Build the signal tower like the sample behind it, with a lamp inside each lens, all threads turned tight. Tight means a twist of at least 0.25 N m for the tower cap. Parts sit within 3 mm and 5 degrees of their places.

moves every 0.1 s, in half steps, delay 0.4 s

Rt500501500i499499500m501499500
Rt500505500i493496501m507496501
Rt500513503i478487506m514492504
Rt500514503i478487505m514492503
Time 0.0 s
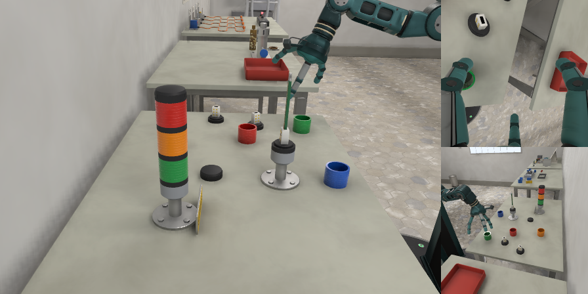C525 R557569527470584546527462588148t500416653i573542653m427542653e643524501

Rt500514503i478487503m514492502
Rt500510501i478487501m510494500
Rt500509500i479488499m509495499
Rt500508499i483490497m508496498
Rt500509498i488493496m508496498
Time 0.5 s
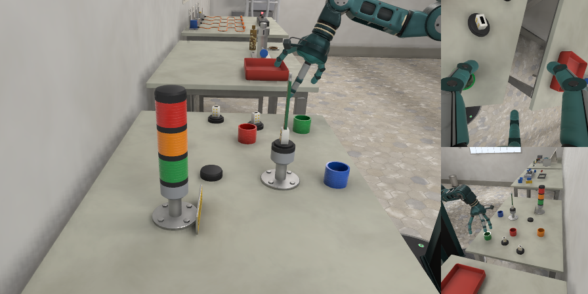C525 R557569527470584546528462588118t500429655i553531657m440534656e643524501

Rt500511497i492495496m507496498
Rt500510497i495497497m505497498
hold
hold
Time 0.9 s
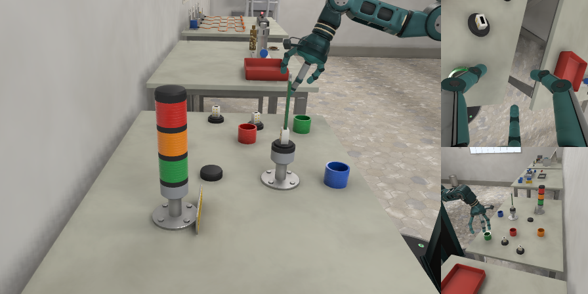C525 R557569527470584546528462588084t500440655i531518656m452528655e643524501

R500500500500498500500
R504498498507492498500
R508498496515482494500
R511504493523468490500
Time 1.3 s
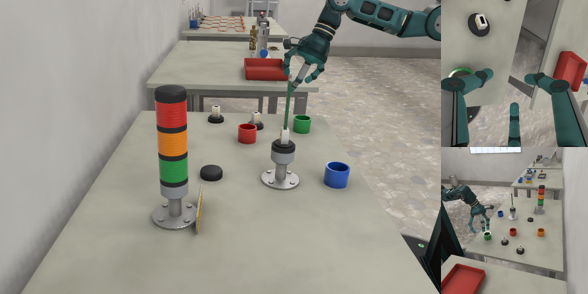C525 R557569527470584546528462588067t500452652i524514653m458524652e643524501

R512512491528458487500
R513518490532450485500
R511518489535448484500
R511518486535446484500
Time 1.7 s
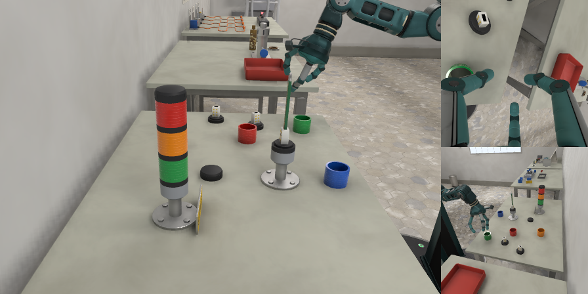C525 R558569526468581549518455587066t500452652i524514652m458524652e644524500

R510518485534446483500
R508518483532444482500
R506514482532444482500
R508514481532444482500
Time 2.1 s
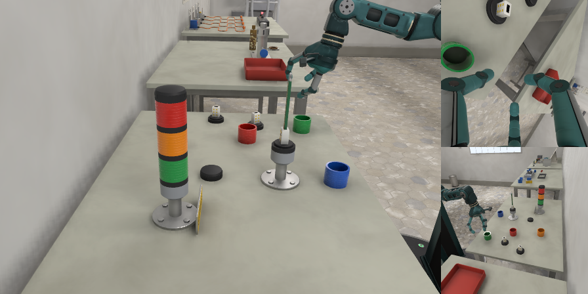C525 R560572524458573554482435574066t500452652i524514652m458524652e647524499

R509514479530446481500
R509514479529446479500
R507514478530446478500
R509514476530446478500
